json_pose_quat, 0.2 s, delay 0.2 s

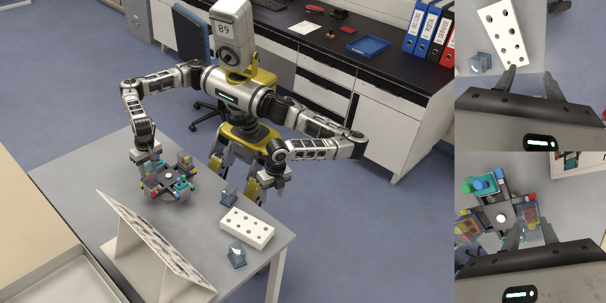R 488 -59 160, 0 0 -100, 99 -11 0, 40. L 300 370 172, 0 0 -100, -92 40 0, 56. Base. Camera 1168 877 1202, -59 -49 -64, -65 76 2
{"right": {"position": [0.488, -0.059, 0.160], "rotation": [0.000, -0.745, -0.667, 0.001], "gripper": 0.040}, "left": {"position": [0.300, 0.370, 0.172], "rotation": [0.000, -0.547, 0.837, 0.001], "gripper": 0.056}, "base": [0.000, 0.000, 0.000]}

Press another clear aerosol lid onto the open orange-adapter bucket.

{"right": {"position": [0.488, -0.059, 0.136], "rotation": [0.000, -0.745, -0.668, 0.000], "gripper": 0.025}}
